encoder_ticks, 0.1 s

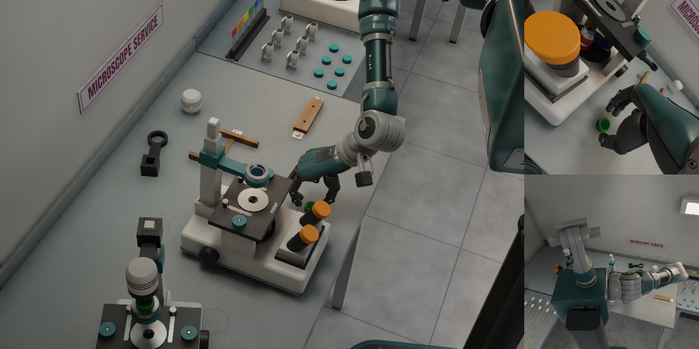R joints 54 51 -123 122 -9 -71 117, 323 -146 34, -1 1 -100, 100 -6 -1, 37, tips 15 21 125, 23 73 125, 6 73 125, -10 40 66, -22 39 59. Torso joints 829. Base. Camera 385 862 1186, 3 -68 -73, -99 -9 5
2664,2632,646,3434,1948,1244,3374,37,15,21,125,23,73,125,6,73,125,-10,40,66,-22,39,59,829,0,0,2048

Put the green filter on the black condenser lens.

2653,2619,640,3405,1936,1255,3391,34,15,22,125,23,72,125,6,72,125,-10,40,66,-21,39,59,829,0,0,2048
